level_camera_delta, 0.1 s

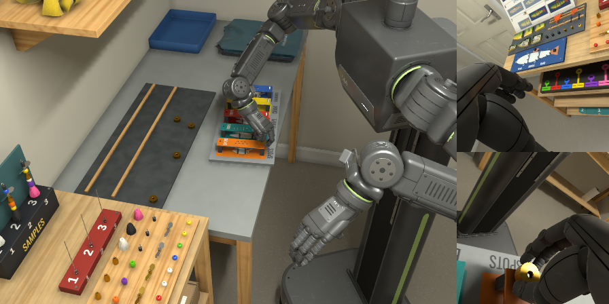R 91 1077 1247, 0 100 0, 81 0 -59, 17, tips 13 24 104, 20 53 105, 5 55 105, -8 36 47, -18 35 43. L 147 757 581, 0 100 0, 91 0 41, 81, tips 13 10 103, 18 -89 104, 3 -90 105, -11 -90 102, -24 -88 86. Base. Camera 1963, -1 67 74, 100 2 0

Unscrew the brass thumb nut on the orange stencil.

R500500500500500500485t497512496i499496498m500493497r500499500l500500500 L500500500 B500500500
